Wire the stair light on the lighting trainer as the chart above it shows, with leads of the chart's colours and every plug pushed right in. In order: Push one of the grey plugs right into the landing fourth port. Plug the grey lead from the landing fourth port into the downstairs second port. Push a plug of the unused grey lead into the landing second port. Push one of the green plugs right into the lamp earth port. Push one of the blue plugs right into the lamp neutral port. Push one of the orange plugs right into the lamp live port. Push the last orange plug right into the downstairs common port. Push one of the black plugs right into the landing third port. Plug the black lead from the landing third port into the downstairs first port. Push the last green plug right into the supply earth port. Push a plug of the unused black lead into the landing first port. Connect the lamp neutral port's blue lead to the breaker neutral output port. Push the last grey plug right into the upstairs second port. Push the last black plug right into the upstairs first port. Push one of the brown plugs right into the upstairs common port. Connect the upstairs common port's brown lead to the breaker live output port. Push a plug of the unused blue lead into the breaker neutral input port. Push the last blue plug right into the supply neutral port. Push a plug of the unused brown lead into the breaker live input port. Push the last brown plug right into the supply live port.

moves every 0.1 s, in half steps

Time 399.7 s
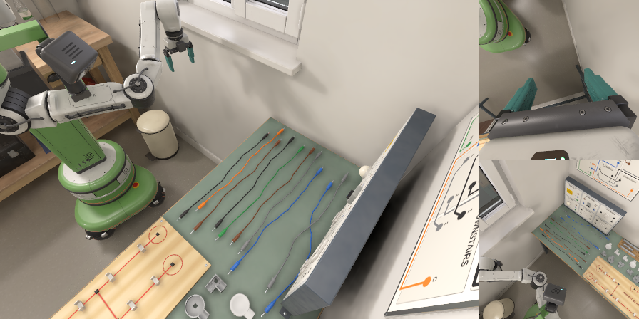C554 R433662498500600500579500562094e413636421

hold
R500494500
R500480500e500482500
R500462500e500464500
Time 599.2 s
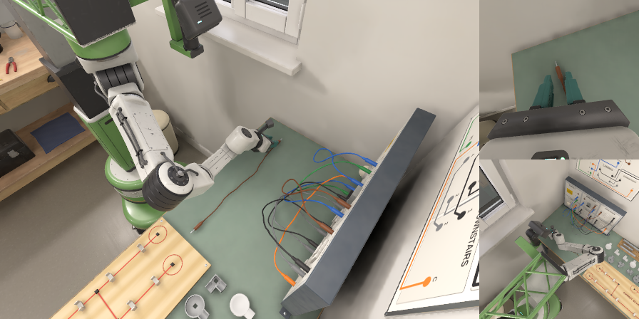C554 R534701418559564549564500423026e458629325

R532530528
R527528522
R517524514
R507518505
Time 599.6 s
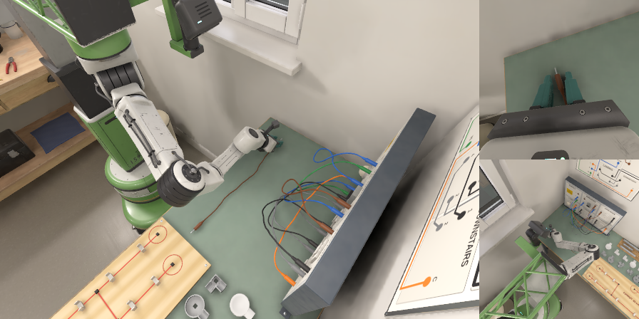C554 R540707423559564549564500423026e463635330

hold
R500502500
R500502500500500500474
hold
hold
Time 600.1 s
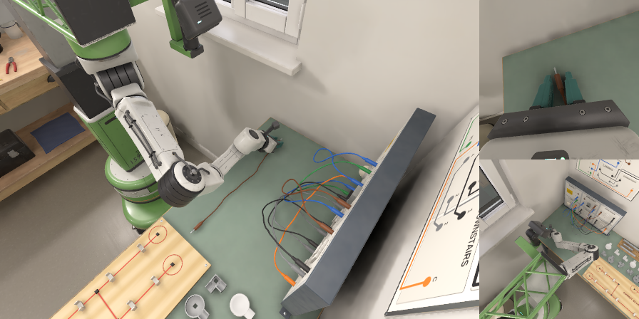C554 R540708423559564549564500423026e462636330

hold
hold
hold
hold
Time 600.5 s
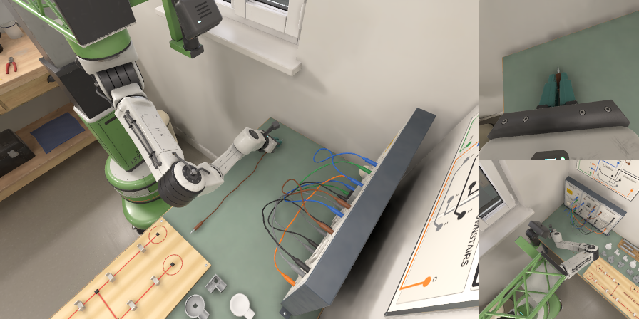C554 R540708423559564549564500423010e462636330

hold
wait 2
R499486498
R495464494500502500500
R491428484500512500500
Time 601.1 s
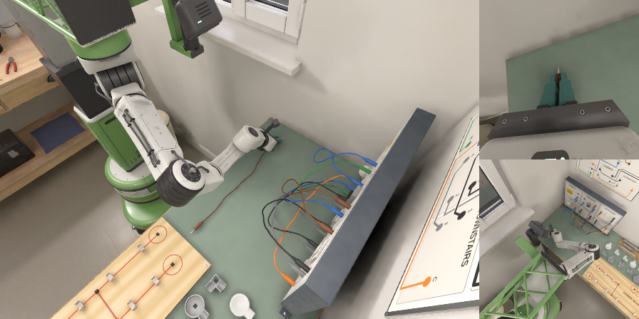C554 R540704422559564549564500423010e463633329

R492400472500522500500
R496380459500534500500
R501372449500544500500e489412481
R504370442500550500500e490412485
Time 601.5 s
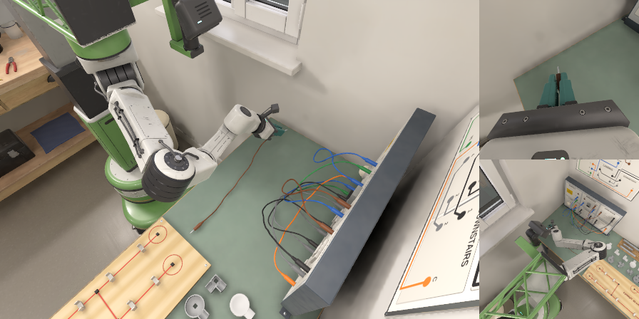C554 R539677413570564531540501408010e460616324

R505372438500552500500
R512376430498552501500
R520382421497552500500
R529394410499552498500
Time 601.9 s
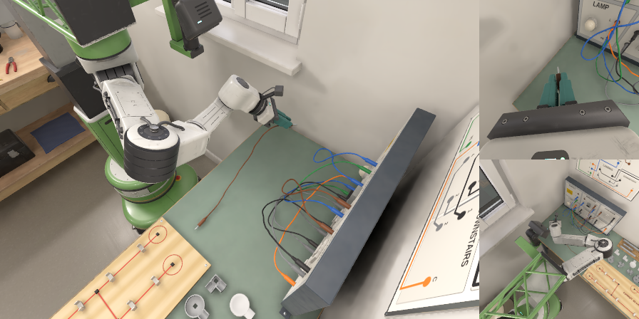C554 R542652397576564503504500400010e458594323

R539410397500552500500
R550430385500552500500
R558446380499552498500
R566462379499550498500e514502507
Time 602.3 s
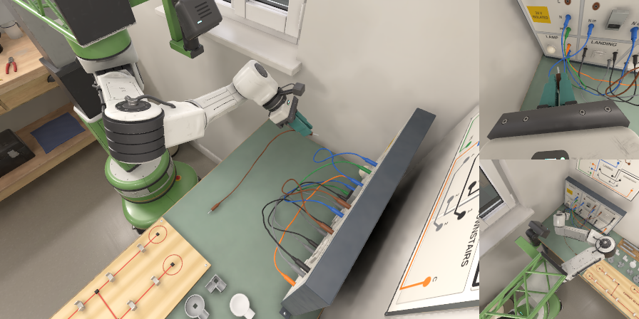C554 R553638373572564474467500406010e455581325

R570472381500550500500e526524507
R574486386500548500500e540524516
R575494400499542498500e549514527
R570504422499528498500
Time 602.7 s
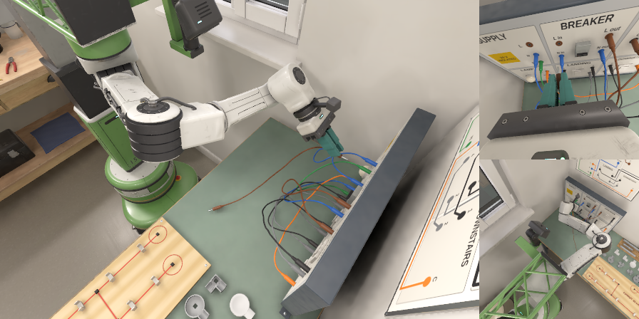C554 R568635350560564453438500421010e462585328

R560510441499516498500
R542510462
R526504481
R514502491
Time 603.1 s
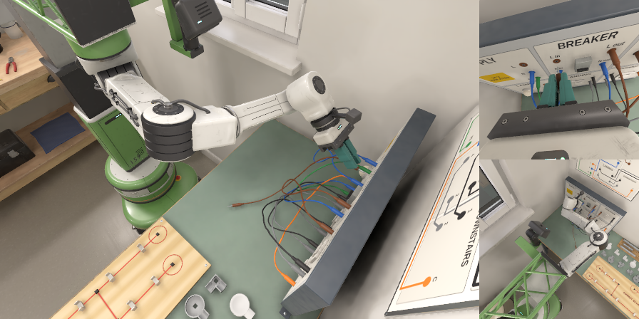C554 R576636343558564450435500424010e467588331

hold
R502502499
hold
hold
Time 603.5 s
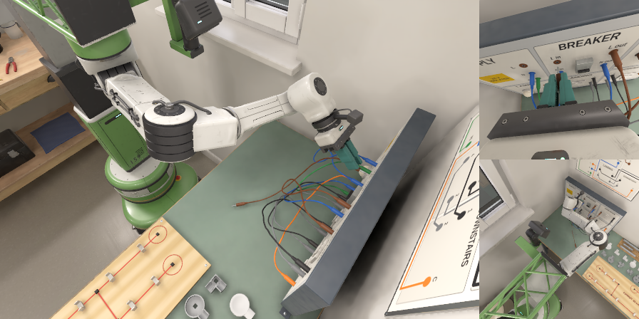C554 R577637343559564450435500424010e468589331

hold
hold
hold
R505498496
R512498490
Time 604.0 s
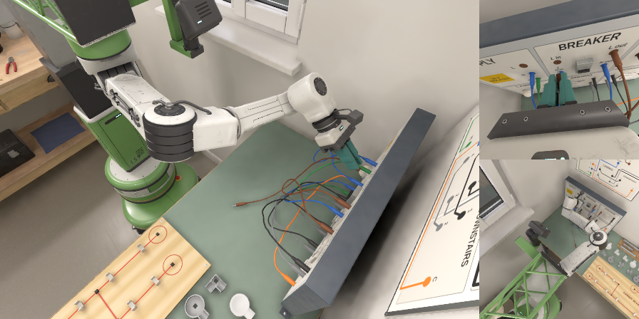C554 R577637342559564450435500424010e468589331

R515500487
R515500487
R517498486
R520498483500500500500
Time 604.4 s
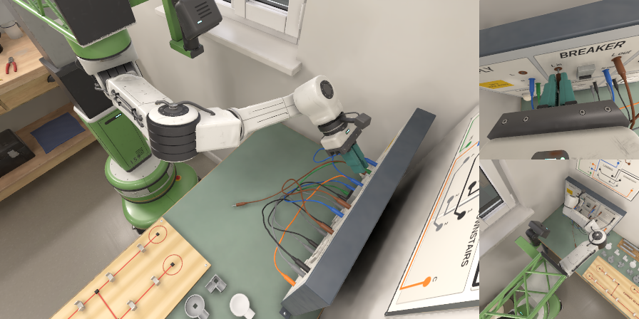C554 R580637340558564450435500424010e469590332

R523498481
R521498482
R521498482
R514498488
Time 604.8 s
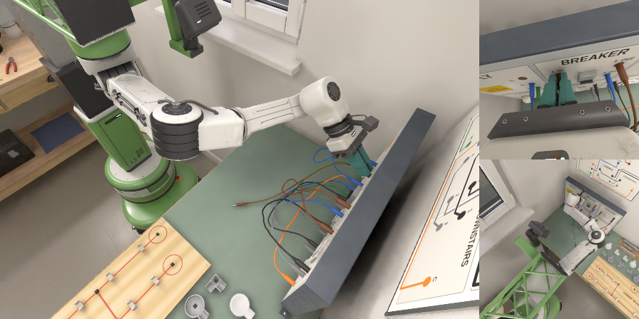C554 R582637338557566451435500424010e471590333

R509498492
R503498497
R500498500
R498498501
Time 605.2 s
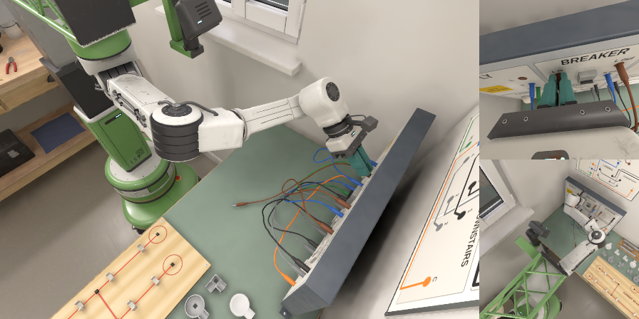C554 R582637338558565450435500424010e470590333

Re498490501
hold
hold
R500498500500500500513
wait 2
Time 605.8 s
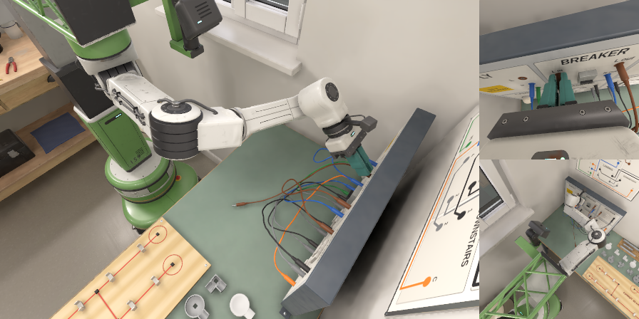C554 R582637338558565450435500424010e470589333

hold
R498498501
hold
R498498501
